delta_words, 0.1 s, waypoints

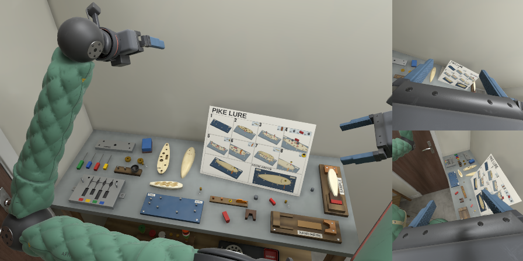R 374 561 553, -77 58 29, 30 -7 95, 110. L -155 374 726, 40 51 76, 90 -36 -24, 110. Base. Camera 1879, -2 68 74, 100 3 0

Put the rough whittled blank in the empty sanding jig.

R right 5 down 2 away 5 tipaway 0 L right 5 down 1 away 6 tipaway 0 B457495531
